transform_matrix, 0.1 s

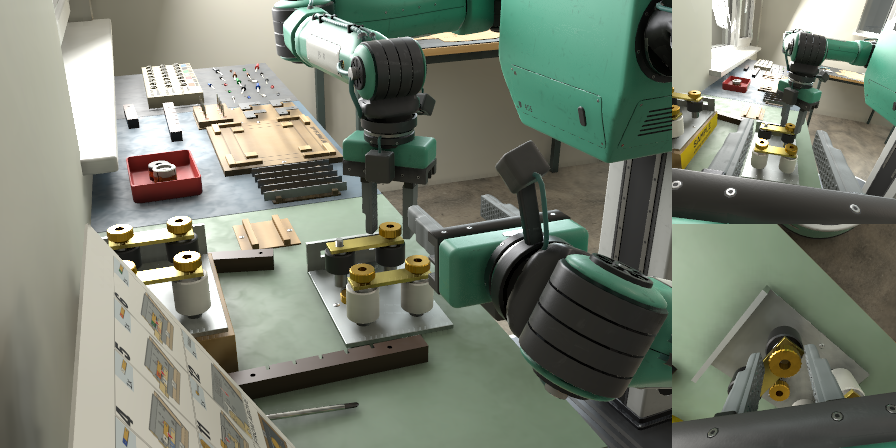R 495 144 82, -1 1 -100, -71 70 1, 40. L 569 437 230, -10 -99 -5, -100 10 1, 58. Base. Camera 879 964 504, -32 -85 -42, -93 37 -3
right matrix: -0.705 -0.709 -0.005 0.495 -0.709 0.705 0.006 0.144 0.000 0.008 -1.000 0.082; gripper: 0.040
left matrix: 0.004 -0.995 -0.098 0.569 -0.054 0.098 -0.994 0.437 0.999 0.009 -0.054 0.230; gripper: 0.058
base: 0.000 0.000 0.000

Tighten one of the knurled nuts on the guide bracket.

right matrix: -0.720 -0.694 -0.006 0.495 -0.694 0.720 0.006 0.144 0.000 0.008 -1.000 0.082
